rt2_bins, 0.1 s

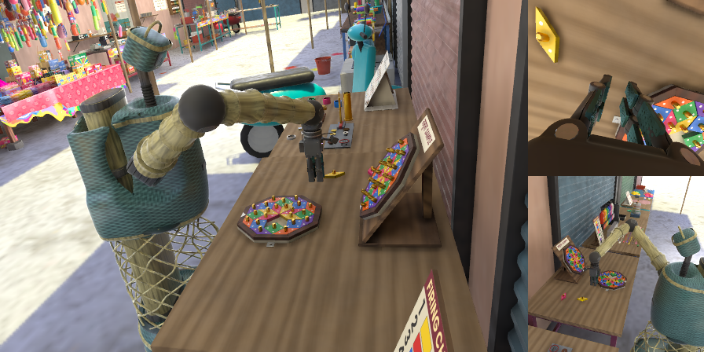R 646 -190 77, -2 -1 -100, -20 -98 1, 26. Base. Camera 621 -1534 707, -11 91 -41, 99 5 -15

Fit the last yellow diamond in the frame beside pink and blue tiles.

0 136 143 128 127 127 137 196 128 128 128
